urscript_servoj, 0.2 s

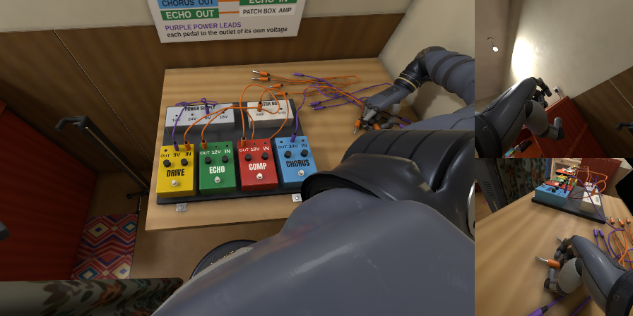R joints -47 77 27 53 124 -103 -101, 182 -627 -4, -39 22 -89, 48 88 1, 13, tips 18 27 106, 18 67 108, 6 43 74, -10 40 66, -21 39 60. L joints -5 41 1 139 -11 -40 49, 522 286 227, 86 0 -51, -51 0 -86, 33, tips 16 -14 110, 15 -80 110, 6 -43 74, -10 -40 66, -21 -39 60. Torso joints 656. Base. Head -35 60. Camera 104 -38 530, 40 -28 -87, -58 -82 0
servoj([-0.8181, 1.3368, 0.4713, 0.9309, 2.1658, -1.7901, -1.7541]) # right
rq_move(220) # right
set_thumb([0.018, 0.027, 0.106]) # right
set_index([0.018, 0.067, 0.108]) # right
set_middle([0.006, 0.043, 0.074]) # right
set_ring([-0.010, 0.040, 0.066]) # right
set_little([-0.021, 0.039, 0.060]) # right
servoj([-0.0897, 0.7232, 0.0159, 2.4224, -0.1840, -0.7048, 0.8575]) # left
rq_move(167) # left
set_thumb([0.016, -0.014, 0.110]) # left
set_index([0.015, -0.080, 0.110]) # left
set_middle([0.006, -0.043, 0.074]) # left
set_ring([-0.010, -0.040, 0.066]) # left
set_little([-0.021, -0.039, 0.060]) # left
set_torso([0.656])
set_base([0.000, 0.000, 0.0000])
set_head([-0.6149, 1.0553])

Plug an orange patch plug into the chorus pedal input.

servoj([-0.8109, 1.3387, 0.4584, 0.9266, 2.1696, -1.7882, -1.7576]) # right
rq_move(239) # right
set_thumb([0.017, 0.031, 0.106]) # right
set_index([0.018, 0.062, 0.108]) # right
set_middle([0.006, 0.044, 0.075]) # right
set_ring([-0.009, 0.041, 0.066]) # right
set_little([-0.021, 0.039, 0.059]) # right
servoj([-0.0870, 0.7229, 0.0134, 2.4224, -0.1840, -0.7071, 0.8566]) # left
set_index([0.015, -0.081, 0.110]) # left
set_ring([-0.010, -0.040, 0.065]) # left
set_base([0.000, 0.000, 0.0003])
